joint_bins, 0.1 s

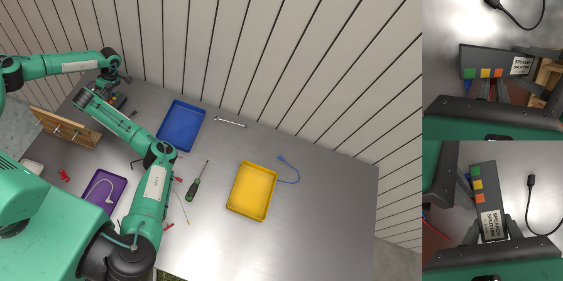R joints 62 -12 -84 67 39 -86 -97, 589 205 870, 36 -2 -93, -8 -100 -1, 52. L joints 78 28 -99 61 -80 92 -62, 647 239 874, -41 1 -91, -91 9 40, 13. Torso joints 701. Base. Camera 54 -354 2016, 47 7 -88, 38 -92 13

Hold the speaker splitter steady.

128 128 128 128 128 128 128 93 128 128 128 128 128 128 128 1 128 128 128 128
